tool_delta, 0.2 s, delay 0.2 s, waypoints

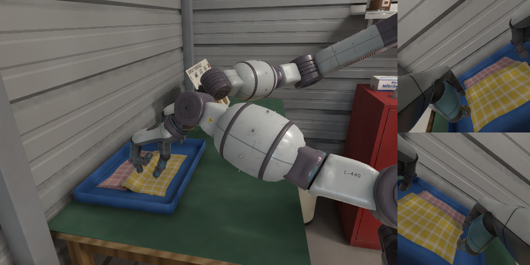R -105 390 886, -18 98 4, -95 -18 24, 17, tips 21 32 153, 23 84 155, 9 54 93. L -157 391 670, -18 98 4, 96 18 -23, 16, tips 21 -33 153, 23 -83 155, 9 -55 92. Base. Camera 1290, -1 38 92, 100 3 0

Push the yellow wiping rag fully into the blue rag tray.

R496459430513500500522t501484500i498516500m500500500 L496542429487500501521t500516500i498484500m500500500 B500500500
